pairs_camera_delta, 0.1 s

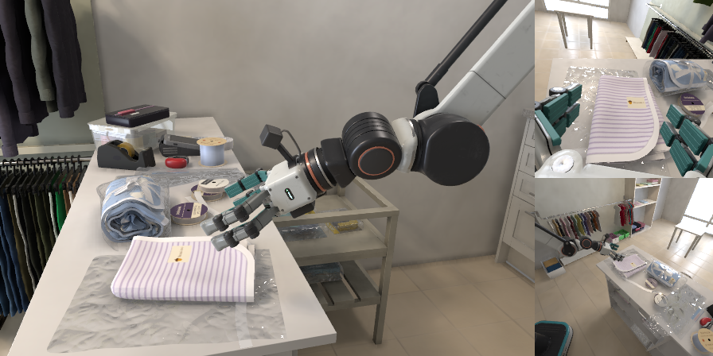R -72 60 673, -85 42 32, 17 -36 92, 120. Camera 429, 1 -93 -36

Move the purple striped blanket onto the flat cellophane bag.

position x=-14 y=+10 z=+2 rotation rx=-1.0 ry=-2.4 rz=-2.1 grip=+1
